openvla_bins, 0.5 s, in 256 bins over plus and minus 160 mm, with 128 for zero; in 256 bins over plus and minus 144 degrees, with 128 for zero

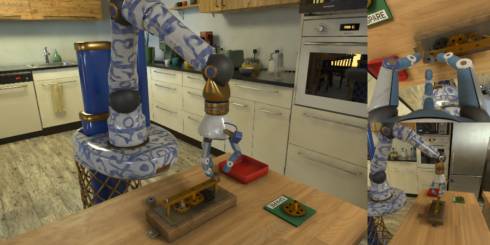R 83 116 707, 2 95 31, -99 -2 11, 39, tips 0 -27 146, 24 14 147, -24 14 147. Base. Camera 1288, -2 -95 -31

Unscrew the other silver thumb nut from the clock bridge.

130 139 131 128 129 128 70 128 128 128 128 128 128 128 128 128 128 128 128
